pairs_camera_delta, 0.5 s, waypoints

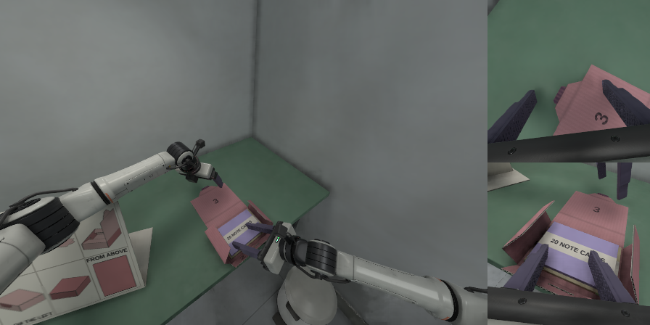R -1 250 558, -69 12 72, 56 -53 63, 70. L -161 87 723, 12 43 89, 97 16 -21, 115. Base. Head 0 40. Camera 584, 0 -77 -64

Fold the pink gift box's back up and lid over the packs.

R: position x=+2 y=+8 z=+6 rotation rx=-0.7 ry=+0.7 rz=-0.4 | L: position x=-25 y=-20 z=+45 rotation rx=-1.2 ry=-6.9 rz=-4.7 | base forward=+0 left=+0 turn_left=+0.0
